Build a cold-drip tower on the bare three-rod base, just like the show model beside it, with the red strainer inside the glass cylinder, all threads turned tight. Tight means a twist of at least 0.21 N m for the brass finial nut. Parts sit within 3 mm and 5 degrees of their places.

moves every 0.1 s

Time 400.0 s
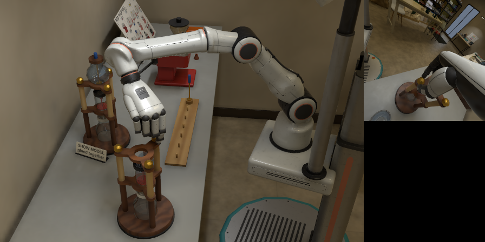C536 R477730547505600498556496417015t522542677i523592679m510563599r486559588l470557579e551672597

Rt484505500i515496500
Rt485508500i515492500
Rt492509499i508492499
Rt501510499i500491498
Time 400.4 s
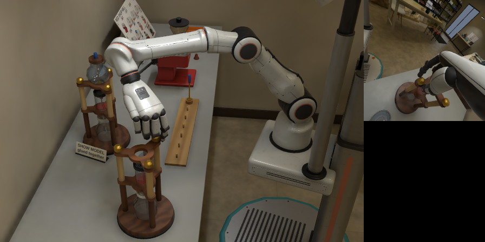C536 R477730547505600498556496417006t504547677i540586679m510563599r486559588l470557579e551672597

Rt507511499i494489498
Rt508510499i493488497
R501499501t509505500i495491498
Rt509505499i495491497
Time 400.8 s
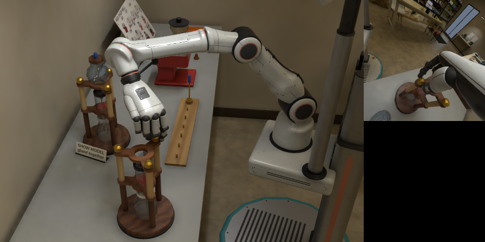C536 R477730547505600498556495417000t507554677i538583679m510563599r486559588l470557579e551672597

Rt510504499i494492497
Rt511505498i493492496
Rt512506498i492492496
Rt513507497i493491496
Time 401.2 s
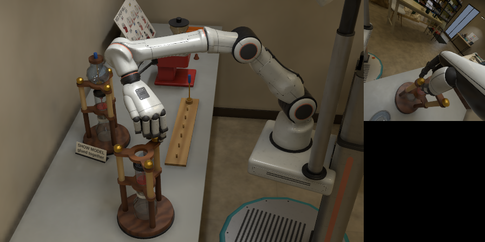C536 R477730547505600498556496417004t512549677i531586679m510563599r486559588l470557579e551672597

Rt512508497i493490496
Rt511509497
Ri498489497
Rt503497500i498502500
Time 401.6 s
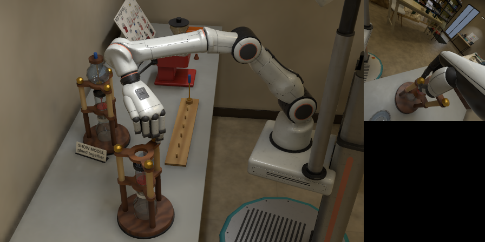C536 R476730547505600498556495417008t520546677i523588678m510563599r486559588l470557579e551672597

Rt502495500i499505500
Rt500495500i501504500
Rt494498500i507502500
Rt486503500i513497500
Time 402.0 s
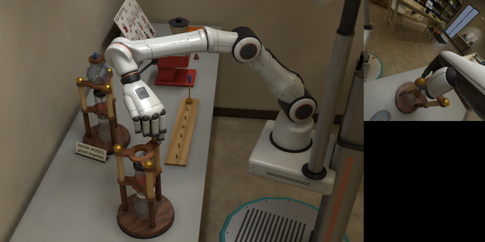C536 R477730547505600498556496417015t520541677i525592679m510563599r486559588l470557579e551672597

Rt483507500i515493500
Rt488509500i511492500
Rt497509500i503492499
Rt506511499i497490498
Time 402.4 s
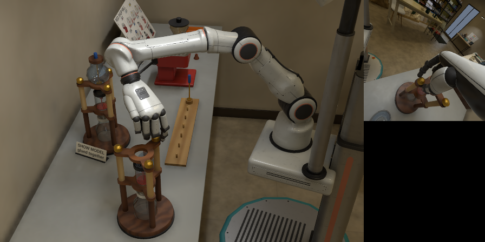C536 R477730547505600498556495417002t503550677i541584679m510563599r486559588l470557579e551672597

Rt509511499i493487497
Rt509506500i494490498
Rt509505499i495491497
Rt510505499i495491497
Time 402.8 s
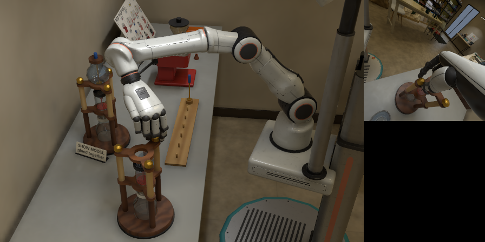C536 R477730547505600498556495417000t507553677i537583680m510563599r486559588l470557579e551672597

Rt511505498i494492496
Rt512505498i493491496
Rt512506498i492491496
Rt512508497i493490496
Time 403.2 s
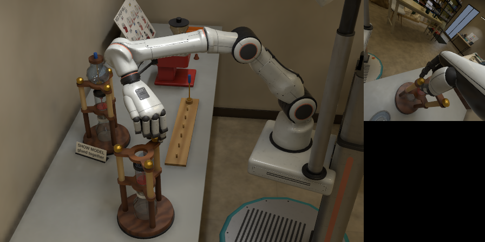C536 R477730547505600498556495417006t514548677i530587679m510563599r486559588l470557579e551672597

Rt511510497i494489496
Rt509511497
Rt503499500i497500500
Rt502496500i499504500
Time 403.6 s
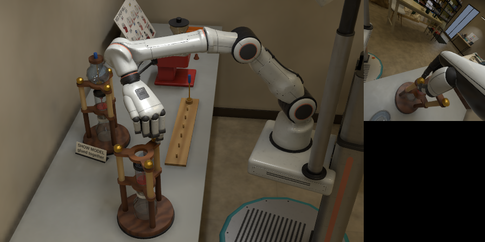C536 R476730547505600498556495417009t521546677i522588679m510563599r486559588l470557579e551672597

Rt501495500i500504500
Rt496497500i504503500
Rt489501500i511499500
Rt483506500i515495500
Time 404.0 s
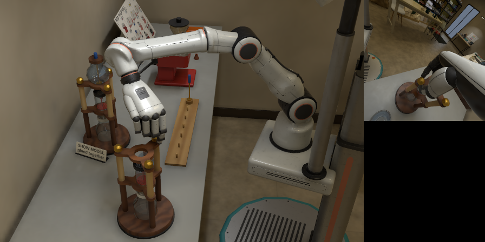C536 R477730547505600498556496417015t517541677i528592679m510563599r486559588l470557579e551672597

Rt485509500i514492500
Rt493509499i506492499
Rt503510499i499490498
Rt508511498i494488497
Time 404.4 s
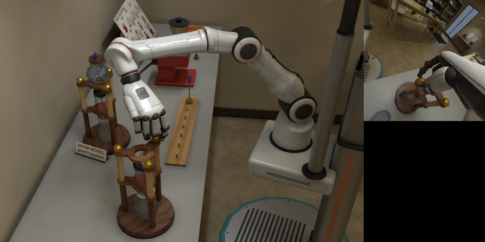C536 R477730547505600498556495417000t504553677i540583678m510563599r486559588l470557579e551672597

Rt510507500i494490498
R501499501
Rt509504499i494492497
Rt510505498i494492496
